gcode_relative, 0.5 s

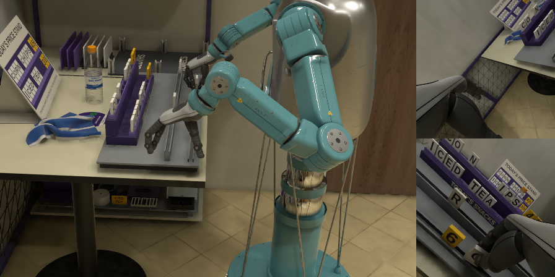R 429 -254 844, 5 1 -100, 98 21 5, 5, tips 14 34 125, 24 52 126, 6 55 125. L 304 464 974, 0 0 -100, -100 0 0, 96, tips 15 12 123, 21 -106 124, 4 -106 125. Base. Camera 1 1589 1599, 18 -87 -45, -97 -22 4

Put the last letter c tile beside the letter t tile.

T1 G91 G1 X54.9 Y45.7 Z74.6 A0.0 B0.0 C0.0 S0.0
T1 M100 (thumb) 0.7 5.0 -1.7
T1 M100 (index) -0.5 -1.2 -0.1
T1 M100 (middle) 0.3 -2.4 -0.9
